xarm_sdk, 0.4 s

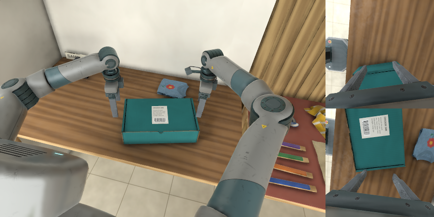R 765 -210 138, 0 3 -100, 100 3 0, 96. L 673 168 130, 2 1 -100, 96 28 2, 96. Base. Camera 12 -185 840, 70 14 -70, 23 -97 3
right.set_servo_cartesian([765.3, -210.0, 138.5, 179.7, -1.9, 91.5])
right.set_gripper_position(639)
left.set_servo_cartesian([673.4, 168.5, 129.6, 179.0, -0.2, 106.4])
left.set_gripper_position(639)
base.move(0.0, 0.0, 0.0)

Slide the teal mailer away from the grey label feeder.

right.set_servo_cartesian([771.9, -223.0, 121.7, 180.4, -0.2, 104.1])
right.set_gripper_position(638)
left.set_servo_cartesian([665.1, 162.5, 120.4, 179.9, -0.2, 106.6])
base.move(0.0, -0.1, 0.0)
